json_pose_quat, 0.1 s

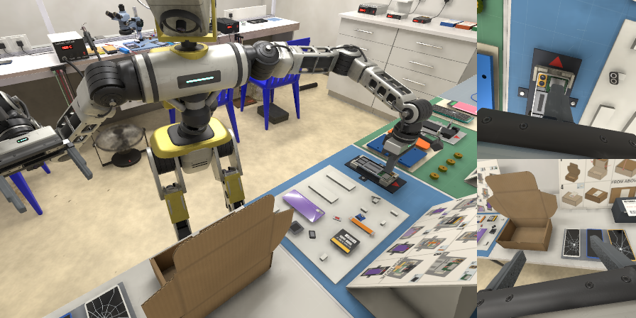R 287 -358 250, 78 36 -52, 45 -89 5, 110. L 379 531 53, 0 0 -100, 20 -98 0, 0. Base. Camera 766 -195 609, -71 33 -62, 42 91 0
{"right": {"position": [0.287, -0.358, 0.250], "rotation": [0.091, -0.844, -0.213, -0.483], "gripper": 0.110}, "left": {"position": [0.379, 0.531, 0.053], "rotation": [0.001, -0.995, -0.099, 0.000], "gripper": 0.000}, "base": [0.000, 0.000, 0.000]}

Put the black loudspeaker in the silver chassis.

{"left": {"position": [0.380, 0.528, 0.054], "rotation": [0.000, -0.995, -0.097, -0.002]}}
